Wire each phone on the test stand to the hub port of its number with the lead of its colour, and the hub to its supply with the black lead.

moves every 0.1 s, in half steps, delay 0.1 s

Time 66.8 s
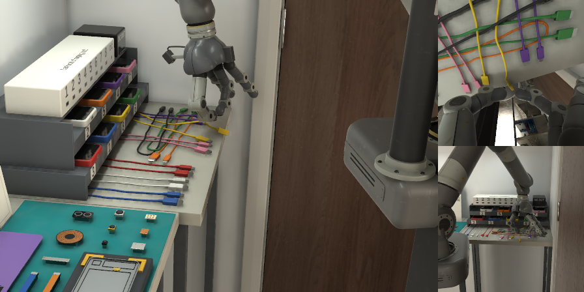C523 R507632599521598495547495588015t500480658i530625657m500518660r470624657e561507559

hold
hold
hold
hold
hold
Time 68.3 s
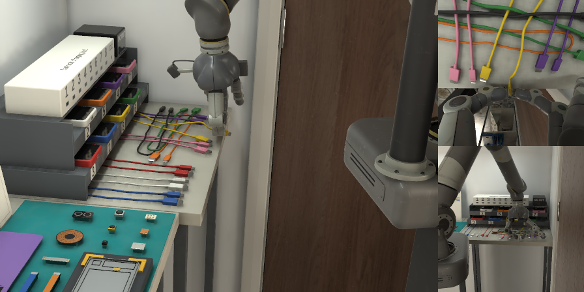C523 R510640598512599506509493599015t500480658i530625657m500518660r470624657e565504558

hold
hold
hold
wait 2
Rt500505500m500495500
hold
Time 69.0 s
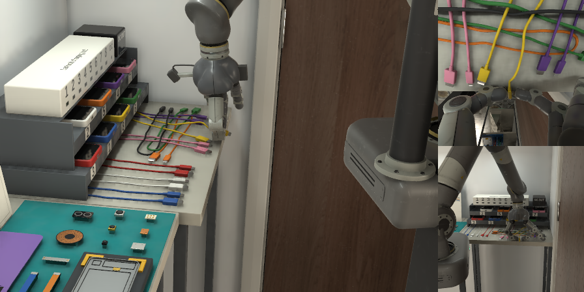C523 R510641598512599506509493599014t500480658i530625657m500518660r470624657e564505558

Rm500495500
Rt500504500m500495500
Rt500504500m500495500
Rt500501498m500496497r500499501
Rt500506495i500496503m500488492r500494505
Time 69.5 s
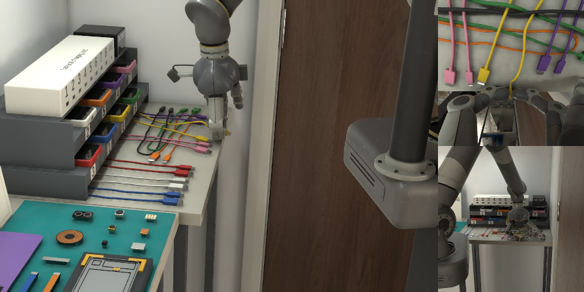C523 R510641598512599506509493599004t500485659i530625657m500512661r470624657e564505558

Rt500511491i500493506m500480486r500493506
Rt500512492i500493506m500480487r500492506
Rt500513493i500492506m500480488r500492506
Ri500492506r500492506
Ri500492506r500492505
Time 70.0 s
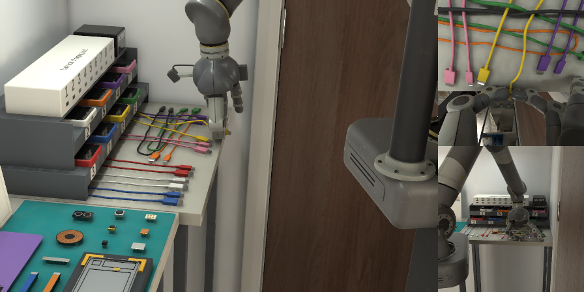C523 R510641598512599506509493599001t500486657i530616664m500510658r470615665e564505558

Ri500492505r500492505
Ri500492505r500492505
R501498497500506500500i500492505r500492505
R501496497500514500500i500492505r500492505
R501494497498522501500i500492505r500493504
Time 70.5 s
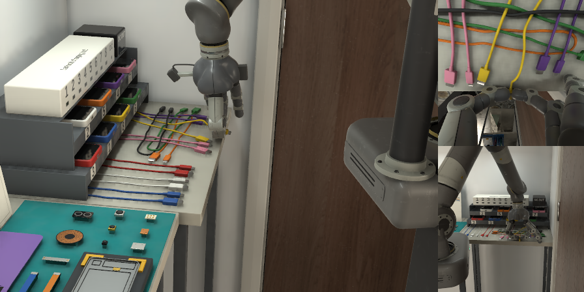C523 R510641598512599506512492599001t500486657i530607670m500510659r470603673e564504558

R501494497498530501500
R501494497497538499500
R497498495496544500500
R497500495495548503500
R499500494495550503500
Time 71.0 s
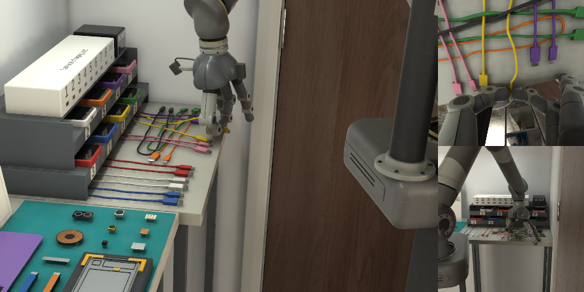C523 R509639596512599500545494589001t500486657i530602674m500510659r470597676e563505557

R499500494497550502500
R499500494497550502500
R499500494498546504500
R500500496498540504500
R498500497497532502500
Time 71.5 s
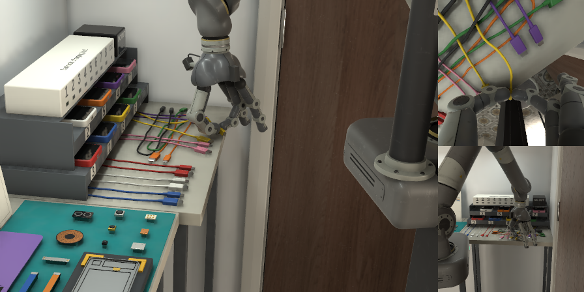C523 R509640594507599493581498559001t500486657i530600674m500510659r470597676e563504557

R498500497498526501500
R500500496499518503500
hold
R503498501498498504500
R502498503495492510500
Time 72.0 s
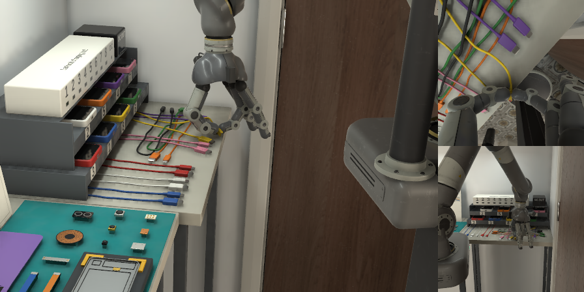C523 R508640593504599490590501545001t500486657i530600674m500510659r470597676e564504557

R503500505489488516500
R506500506483486522500
R506500506481484526500
R507498507480482529500
R504498507479484527500
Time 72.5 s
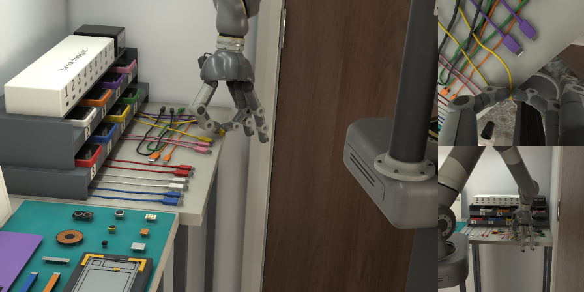C523 R509640594488597477581523554001t500486657i530600674m500510659r470597676e573504567

R504500507479486523500
R503500505481488519500e530522552
R502500503485490514500
R502500503489494509500
hold
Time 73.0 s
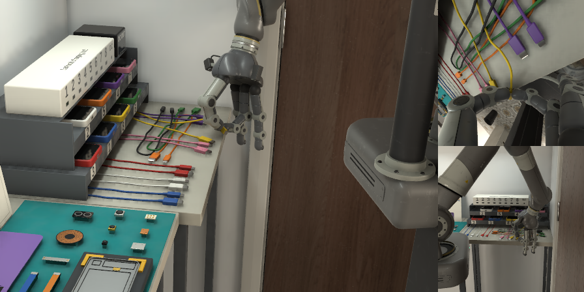C523 R510639596476588460568545557001t500486657i530600675m500510659r470597676e580509578

hold
R502500499
hold
hold
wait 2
R501498497506504494500
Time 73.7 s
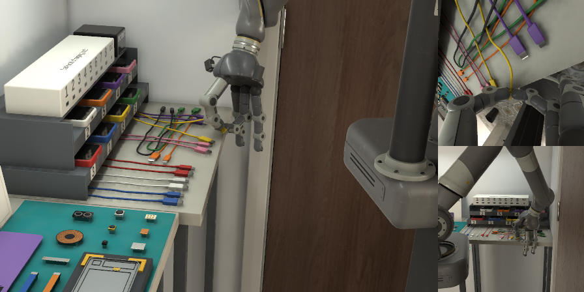C523 R510639596475587458568547557001t500486657i530600675m500510659r470597676e580509579

R499498494513508487500
R498500489519510481500
R498500489521512477500
R498500489523514476500
R498498489522516475500
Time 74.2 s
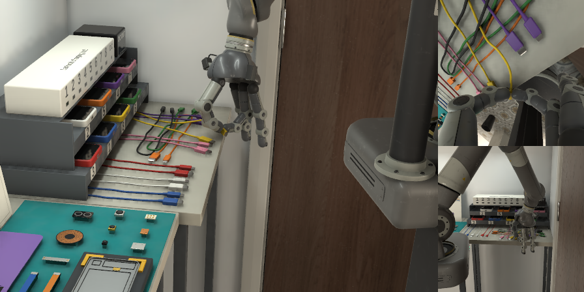C523 R510640594487596476580524555001t500486657i530600675m500510659r470597676e573504566

R498500489520514476500
R497500492517512478500
R499500494512510481500
R499500494509506485500
R500500496506502491500
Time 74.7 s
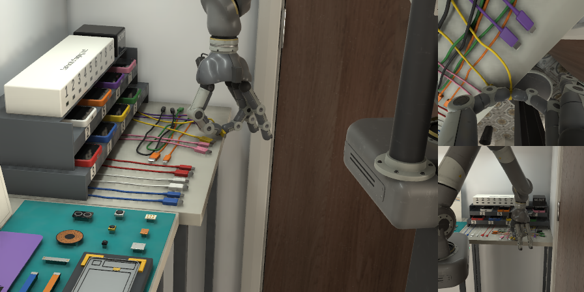C523 R510640592504599490588502548001t500486657i530600675m500510659r470597676e565503556

hold
R501500502
hold
hold
hold
hold
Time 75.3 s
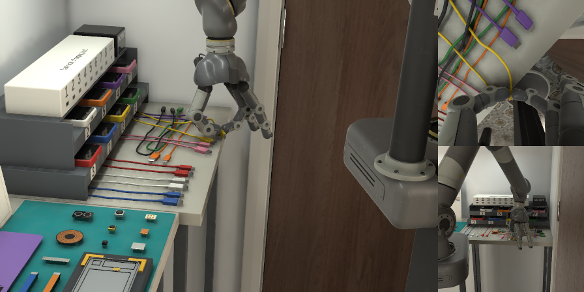C523 R510640592505599491588500548001t500486657i530600675m500510659r470597676e565503556

R502500503500488500500
R503500505500474500500
R504500510497466499500
R505502511497458499500
R506502513499454498500
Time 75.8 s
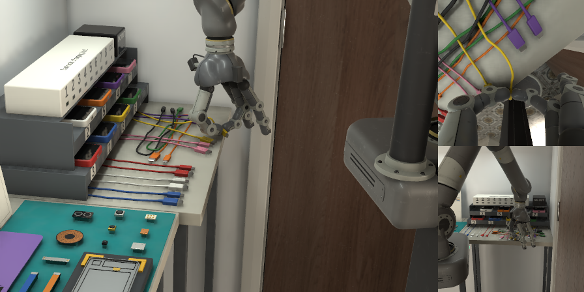C523 R510640594508599491573500568001t500486657i530600675m500510659r470597676e565504558

R506502513499452498500
R505502511498456497500
R505502511498464497500
R503500508499472498500
R503500505500478500500
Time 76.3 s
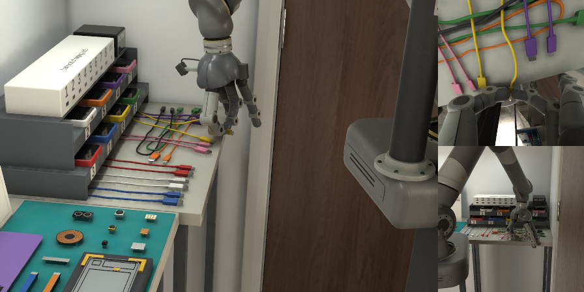C523 R512640597513599494543500590001t500486657i530600674m500510659r470597676e564506561

hold
R495500503500494500500
hold
hold
hold
R493498504493502507500
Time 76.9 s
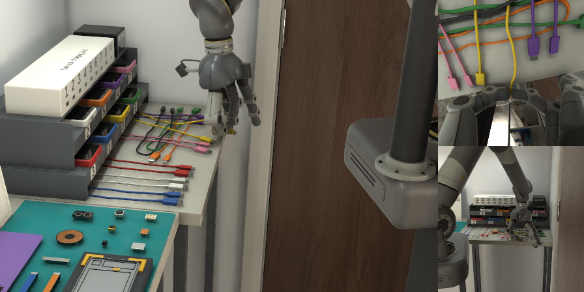C523 R513640597514599494539500592001t500486657i530600675m500510659r470597676e565506561

R493498504486508511500
R498500504479514516500
R498500501474518519500
R501498502472522520500
R503498501472524523500
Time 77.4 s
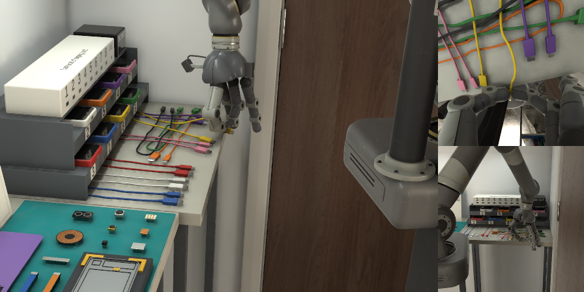C523 R512640597500597478550519585001t500486657i530601674m500510659r470597676e571507569

R504500500474522523500
R504500502478520521500
R503498501482516516500
R502500499487512513500
hold
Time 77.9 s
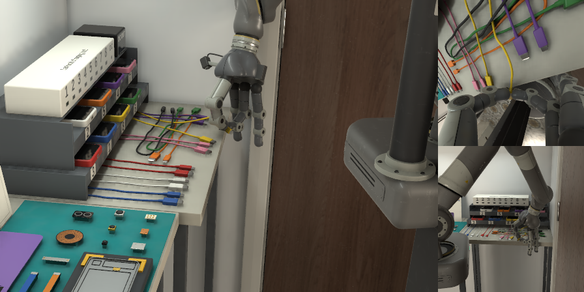C523 R512640597478589461558544569001t500486657i530600674m500510659r470597676e580508578

hold
hold
hold
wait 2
Rt500512493m500482490
Rt500505497m500491496
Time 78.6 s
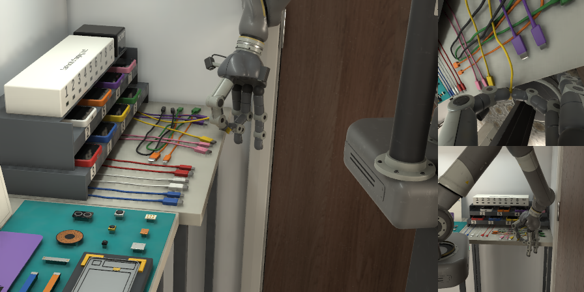C523 R512640597476588460558547567001t500486657i530600674m500510659r470597676e581508579

Rt500499500m500499500
Rt500498500m500501500
Rt500497500m500503500
Rt500496499m500504499
Rt500495500i500509494m500506500r500510494
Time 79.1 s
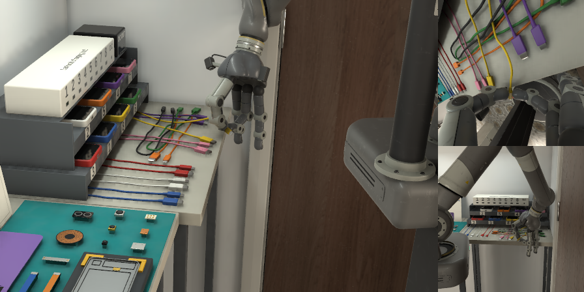C523 R512640597476588460558547567006t500484657i530600674m500513660r470597676e581508579

Ri500514491r500516490
Ri500515490r500520487
Ri500515489r500516489
Ri500511491r500512491
R502500503i500508493r500508494
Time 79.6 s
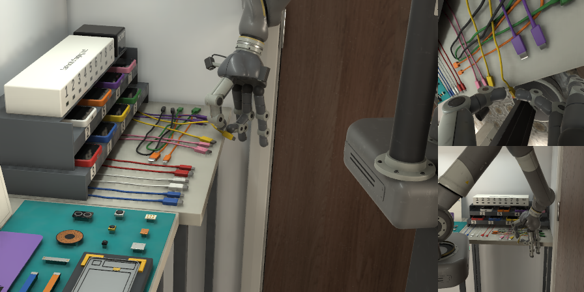C523 R512640597476588460558547567016t500479657i530618663m500518660r470618662e581508579

R506500506i500505496r500505496
R507500507
R509502511
hold
R507502512
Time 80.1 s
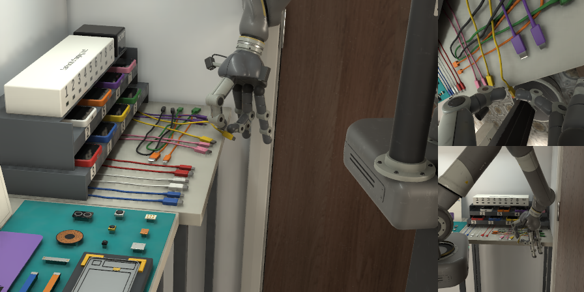C523 R512640597476588460557546568016t500479657i530625657m500518660r470625657e581509579

R510494512502502499500
R511484514506502494500
R507470515512498490500
R501464513519490486500
R493474497519478478500
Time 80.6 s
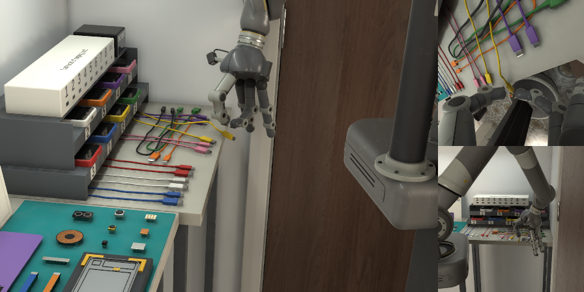C523 R514635600481592465559539571016t500479657i530625657m500518660r470624657e580505573

R485482495522470472500
R483488496524466471500
R483490496525464472500
R488492496524466478500
R491494496522472482500
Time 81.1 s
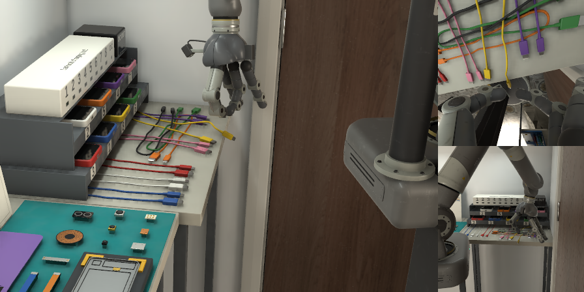C523 R511631599510598485541510591016t500479657i530625657m500518660r470624657e568505563

R494496499517478485500
R496496500512482490500
R497498499508490495500
hold
hold
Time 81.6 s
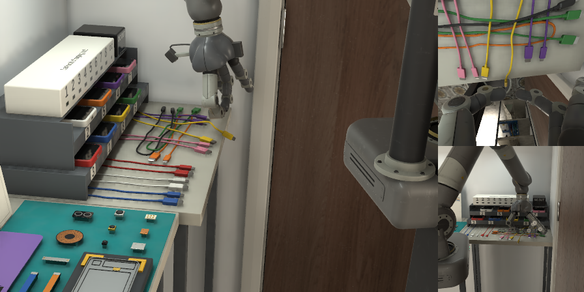C523 R510630599521598499526495596016t500479657i530625657m500518660r470624657e565505559

hold
hold
R490504504
R479510508t500502499i500499501m500496498r500499501
R473514510t500503500i500500499m500498500r500500499
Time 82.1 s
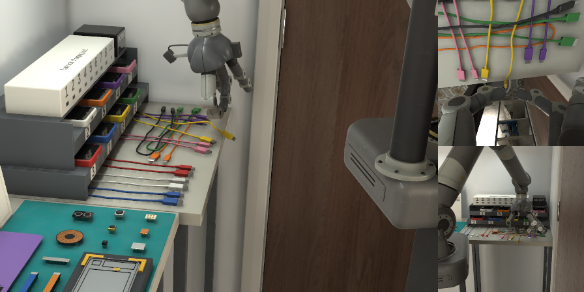C523 R508631600521598499526495596016t500479657i530624657m500518659r470624657e563506560

R471514511i500499500m500496499r500499500
R470514512t500505498i500496503m500493497r500496503
R470518512t500501500i500503497m500499500r500503497
R476522508t500503499i500503497m500496499r500503497
R486524504t500499502i500510492m500504503r500510491
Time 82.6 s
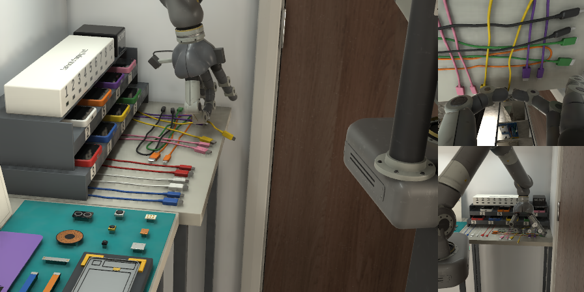C523 R500636603521598499526495596007t500483657i530618663m500513658r470618663e556513563

R494524501t500499501r500509492
R498520501
R500512500i500503497r500504496
hold
hold
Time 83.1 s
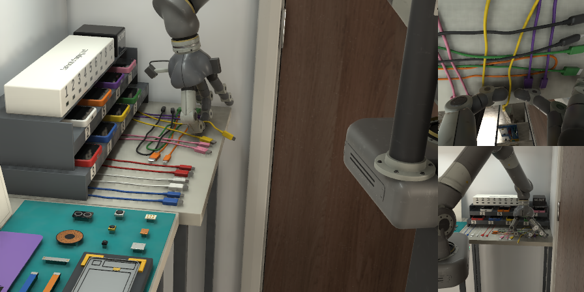C523 R499641603521598499526495596010t500482658i530624658m500516660r470623659e554515564

R500500500t500504500i500501499m500496500r500502498
R500502500t500505500m500495500
Rm500495500
R500502500t500504501m500495500
Rt500503500m500495500
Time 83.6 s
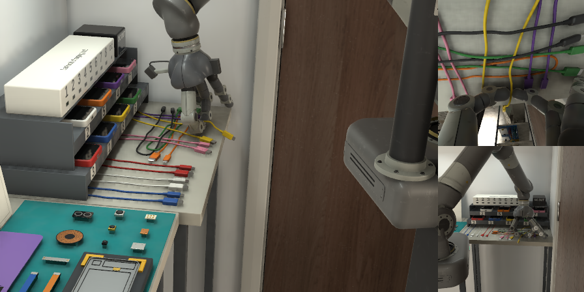C523 R499641603521598499526495596001t500487658i530622659m500511660r470621660e554515564

Rt500504500m500495500
Rt500504500m500494500
R500500500t500502498m500495497r500503497
R496496500502498499500t500508495i500499501m500486492r500499500
R488490503503498498500t500513491i500496504m500478485r500496503
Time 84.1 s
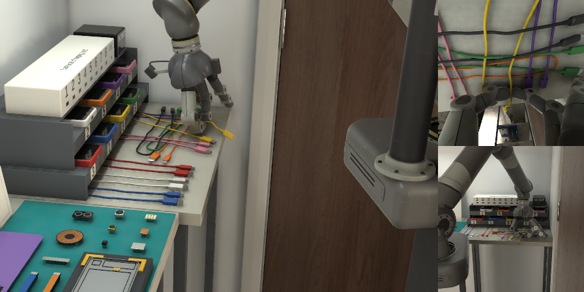C523 R499641603521598500526494596000t500488658i530622660m500509661r470620661e554515564

R482488504503498498500i500492507m500480487r500493505
R478488507503498498500t500508495i500491507m500486492r500493505
R472492508t500507497i500492506m500488494r500496503
R469498507502498499500i500492506r500499501
R470502509502496499500i500494504
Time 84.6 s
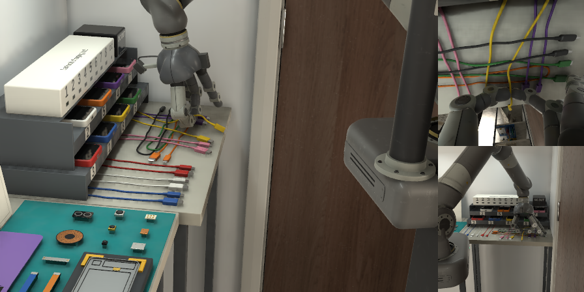C523 R492638605523597503524492597000t500488658i530611668m500508661r470607671e550518563

R473500510501496502500m500488493
R477500505i500499501
R482498504500498500500i500498501
R489500502500498500500i500497502
Ri500498501
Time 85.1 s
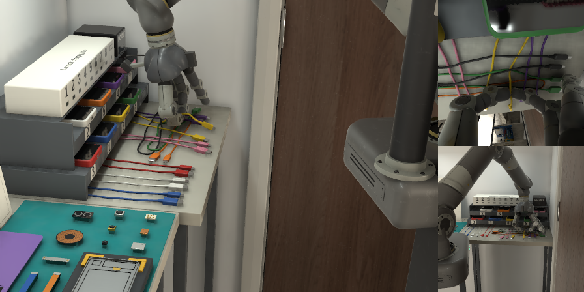C523 R486638606522597504522491597000t500488658i530606671m500508661r470608670e547522564

Ri500498501
hold
Ri500498501
Ri500497501
hold
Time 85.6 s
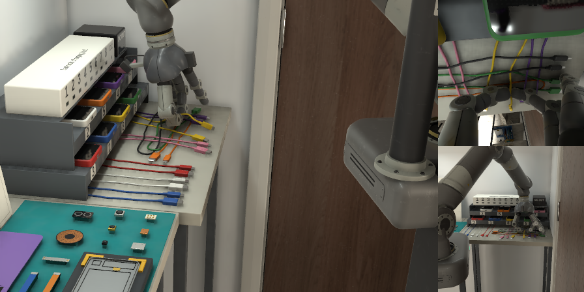C523 R486638606522597504522491597000t500488658i530603673m500508661r470608670e547522564

Ri500497501
Ri500496502
Rt500507496i500496502
Rt500504497i500504498m500493495r500504497
Rt500497499i500516490m500502498r500510492
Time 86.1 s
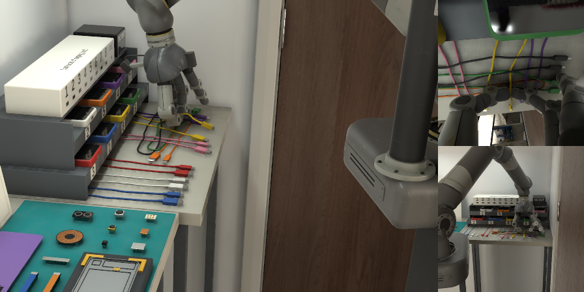C523 R486638606522597504522491597000t500488658i530598675m500508661r470609670e547522564

Rt500493500i500520488m500508499
Rt500492501i500518488m500509500r500510492
Rt500493501i500514489m500509501r500510492
Rt500497500m500504500r500507494
Ri500504496m500501500
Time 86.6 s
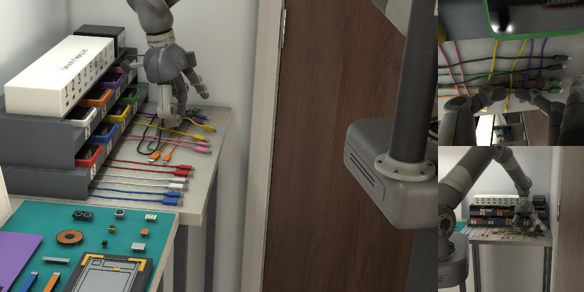C523 R486638606522597504522491597015t500480658i530622659m500518660r470623658e547522564

Ri500503497
Ri500503497
Ri500504496
hold
R500498500
R503488501
R506476499
R517470497e522478501
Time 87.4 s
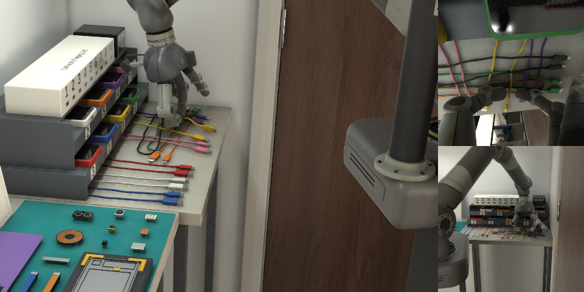C523 R486637606522597504522491597015t500480658i530622660m500518660r470624657e548520563

R529470494498500501500e529470498
R546480487e535464492
R559490482497500499500
R559496482496502500500
R551498487496502500500
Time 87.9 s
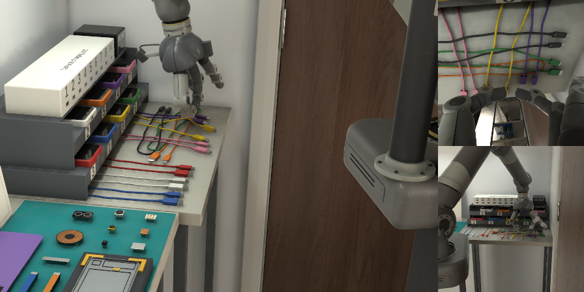C523 R498631603521598502522493597015t500480658i530622660m500518660r470625657e558511562

R540498489
R530498491
R516498495
hold
hold
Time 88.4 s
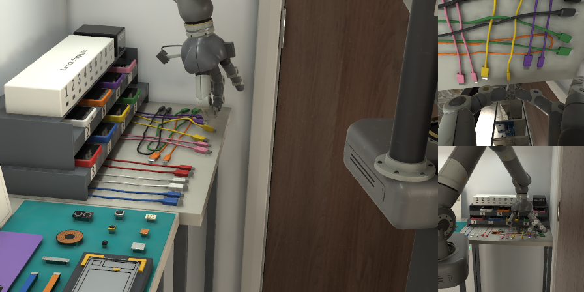C523 R506631601521598501522494597015t500480658i530622660m500518660r470625657e562507560

hold
hold
R500498481496498500500
R500498458493496500500
R501496441493494500500
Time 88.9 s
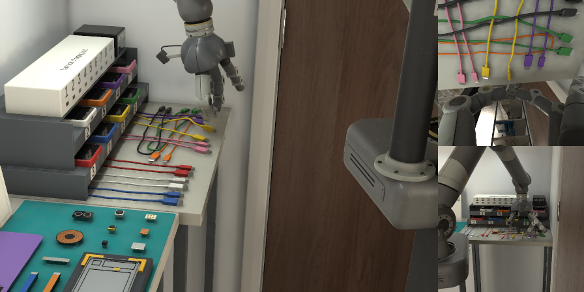C523 R506631598521598499522497598015t500480658i530622660m500518660r470625657e563506560

R500496432490494499500
R501494426488494500500
R501494422488492500500
R501496422489492497500
R500498432489494497500
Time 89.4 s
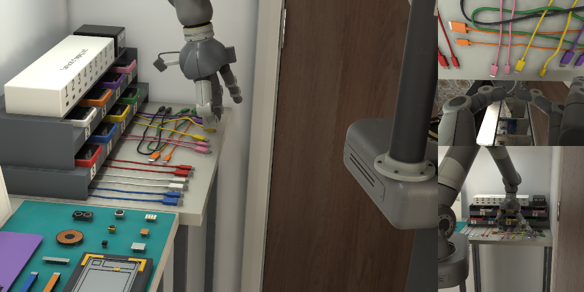C523 R506630578522597492515505599015t500480658i530622660m500518660r470625657e565503554

R500512455
R500524474496498500500
R500528486
R500522496
R501510502i500502498
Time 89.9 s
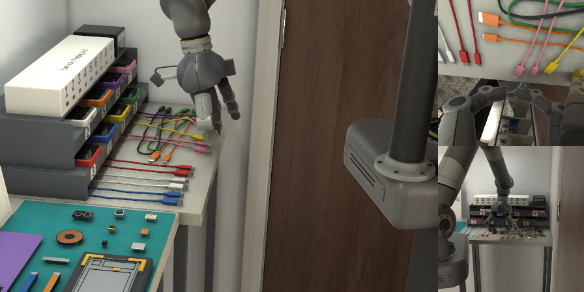C523 R506634568523597488512510599015t500480658i530622660m500518660r470625657e563504554

Ri500503498
R500502504i500503497
R501502509
R501502513i500502497
R501502513
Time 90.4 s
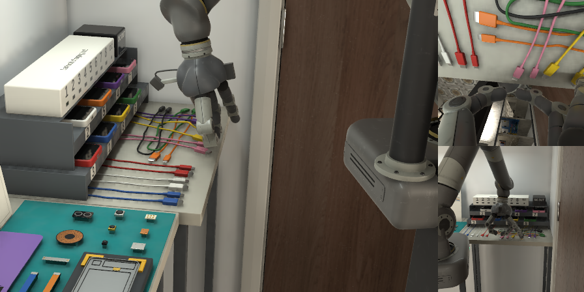C523 R506635570523597488512509599015t500480658i530625656m500518660r470625657e562504555

R502504511i500500499
R502504511i500500501
R501504509i500500501
R501506506
hold
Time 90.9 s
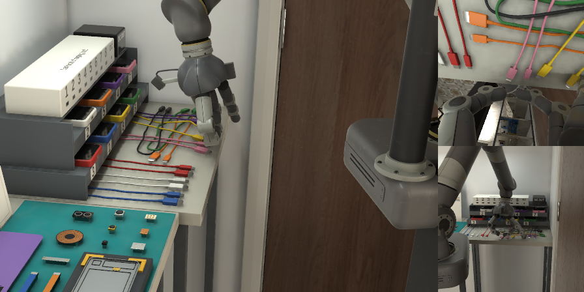C523 R507636573523597488512510599015t500480658i530626656m500518660r470625657e562505556

R501498502
R501490502
R501480502
R501474509
R500472523503500501500
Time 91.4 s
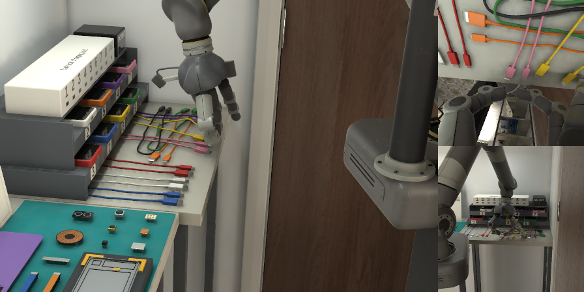C523 R507633573523597488512510599015t500480658i530625656m500518660r470625657e564504556

R501484547507502500500
R503494564510502501500
R502502574512502500500
R501502577512504500500
R503502569510504501500
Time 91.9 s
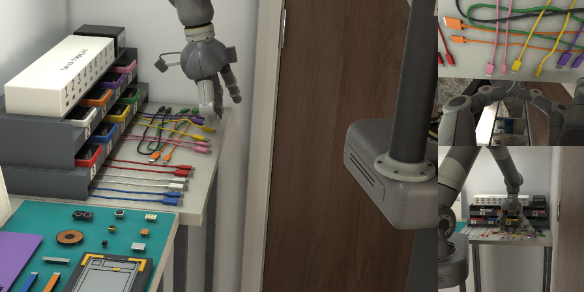C523 R507631589522597495514502599015t500480658i530625657m500518660r470625657e563506559

R504500559510502501500
R503500546510500501500
R500500531507500500500
R501502516
hold
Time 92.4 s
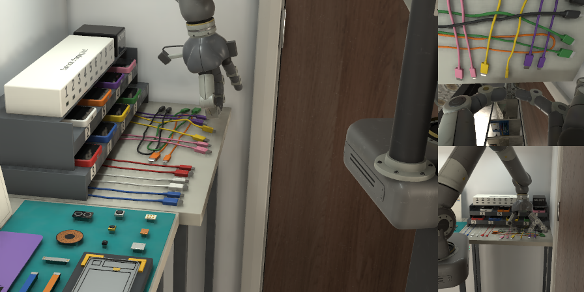C523 R507631602522598501516495599015t500480658i530625657m500518660r470625657e562507561

hold
hold
hold
R515498493498478501500
R532498487494454499500
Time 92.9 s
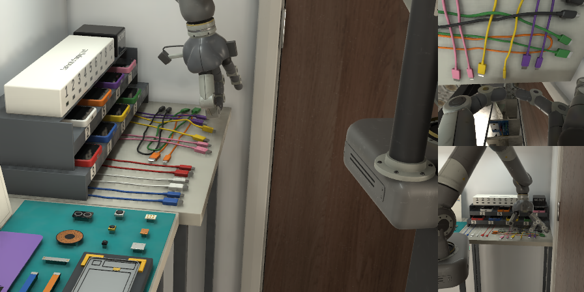C523 R507631602522598502513495599015t500480658i530625657m500518660r470625657e564506560

R547496480492438498500
R554496478491428496500
R561496473491418494500
R566496473491412494500
R562496475493416493500
